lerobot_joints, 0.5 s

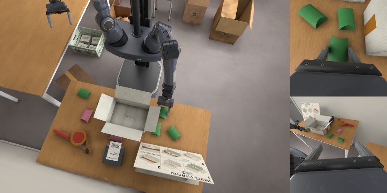R joints 43 -19 -40 112 42 89 59, 212 -428 380, 79 38 -48, 44 -90 0, 110. L joints 2 53 -31 111 145 31 18, 529 332 19, 65 0 -76, 0 -100 0, 62. Torso joints 503. Base. Camera 868 289 1226, -33 -9 -94, -24 97 -1
{"right_j1.pos": 42.8, "right_j2.pos": -18.8, "right_j3.pos": -40.3, "right_j4.pos": 112.4, "right_j5.pos": 42.3, "right_j6.pos": 88.7, "right_j7.pos": 59.2, "right_grip.pos": 100, "left_j1.pos": 2.4, "left_j2.pos": 52.7, "left_j3.pos": -30.7, "left_j4.pos": 111.2, "left_j5.pos": 145.0, "left_j6.pos": 31.2, "left_j7.pos": 18.5, "left_grip.pos": 57, "t1.pos": 503.2, "forward.pos": 0.0, "left.pos": 0.0, "turn_left.pos": 0.0}

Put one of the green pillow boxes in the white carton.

{"right_j1.pos": 47.7, "right_j2.pos": -27.4, "right_j3.pos": -25.7, "right_j4.pos": 125.8, "right_j5.pos": 42.2, "right_j6.pos": 68.3, "right_j7.pos": 70.6, "right_grip.pos": 100, "left_j1.pos": -0.2, "left_j2.pos": 41.5, "left_j3.pos": -32.0, "left_j4.pos": 118.5, "left_j5.pos": 141.1, "left_j6.pos": 27.3, "left_j7.pos": 18.8, "left_grip.pos": 55, "t1.pos": 503.2, "forward.pos": 0.1, "left.pos": 0.2, "turn_left.pos": 0.0}
